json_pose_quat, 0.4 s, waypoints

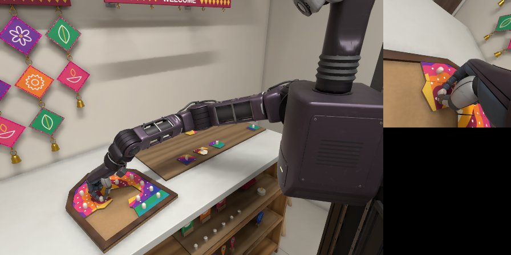R 621 21 788, 3 2 -100, 95 31 4, 3, tips 13 29 104, 13 51 105, 6 37 61, -8 34 54, -18 33 48. Base. Camera 209 484 1255, 23 -89 -40, -97 -24 -3
{"arm": {"position": [0.621, 0.021, 0.788], "rotation": [0.009, 0.589, 0.808, 0.016], "gripper": 0.003, "thumb": [0.013, 0.029, 0.104], "index": [0.013, 0.051, 0.105], "middle": [0.006, 0.037, 0.061], "ring": [-0.008, 0.034, 0.054], "little": [-0.018, 0.033, 0.048]}, "base": [0.000, 0.000, 0.000]}

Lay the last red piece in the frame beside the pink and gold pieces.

{"arm": {"gripper": 0.010, "thumb": [0.013, 0.023, 0.104], "index": [0.013, 0.055, 0.105], "middle": [0.005, 0.037, 0.060]}}
